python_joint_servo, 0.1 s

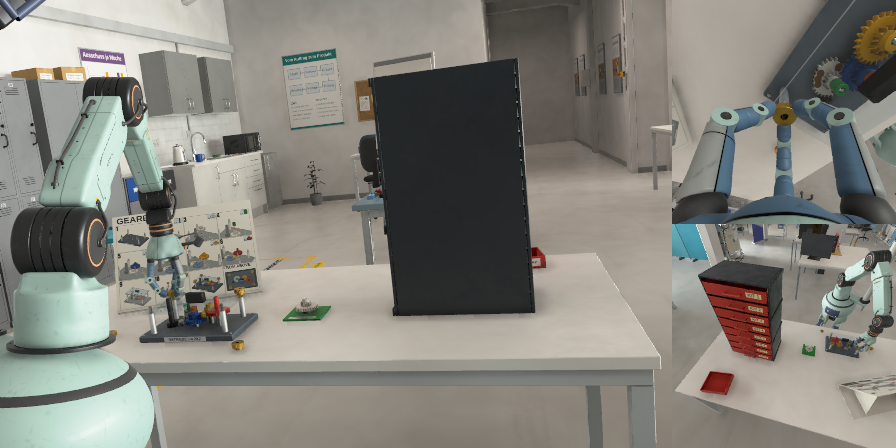R joints -40 37 91 -10 45 -165, 394 350 92, 0 -1 -100, -86 -52 1, 20, tips 0 -18 146, 17 9 146, -15 9 145. Torso joints 205. Base. Camera -524 -1008 472, 75 64 -16, 63 -77 -12
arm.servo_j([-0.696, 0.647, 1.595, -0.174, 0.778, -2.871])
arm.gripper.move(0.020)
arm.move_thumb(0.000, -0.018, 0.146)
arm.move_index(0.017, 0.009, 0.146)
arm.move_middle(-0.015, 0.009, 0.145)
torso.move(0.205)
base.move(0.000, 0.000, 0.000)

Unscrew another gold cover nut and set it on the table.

arm.servo_j([-0.696, 0.644, 1.597, -0.172, 0.780, -2.891])
arm.gripper.move(0.005)
arm.move_thumb(0.000, -0.006, 0.140)
arm.move_index(0.003, -0.002, 0.137)
arm.move_middle(-0.002, 0.006, 0.139)
